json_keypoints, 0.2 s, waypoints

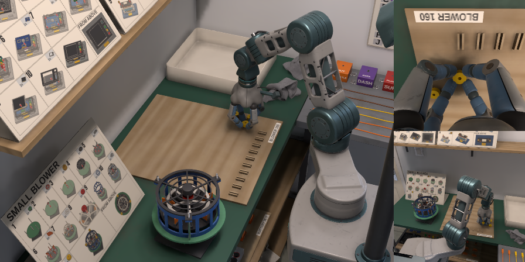R 429 -305 895, 0 0 -100, 71 71 0, 21, tips 0 -19 157, 20 0 157, 0 20 158, -20 0 158. Base. Camera -26 1258 2218, 29 -71 -64, -93 -36 -2
{"arm": {"points": [428.5, -305.4, 1014.7, 414.3, -319.7, 894.7, 443.0, -290.8, 894.8], "thumb": [0.0, -19.2, 157.4], "index": [20.1, 0.0, 157.0], "middle": [0.0, 20.5, 157.8], "ring": [-19.8, 0.0, 157.9]}, "base": [0.0, 0.0, 0.000]}

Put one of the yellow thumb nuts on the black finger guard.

{"arm": {"points": [426.7, -285.0, 1059.6, 418.2, -294.2, 939.6, 435.7, -275.4, 939.6], "thumb": [0.0, -14.1, 155.2], "index": [14.5, 0.0, 154.4], "middle": [0.0, 12.7, 154.7], "ring": [-12.2, 0.0, 154.8]}}
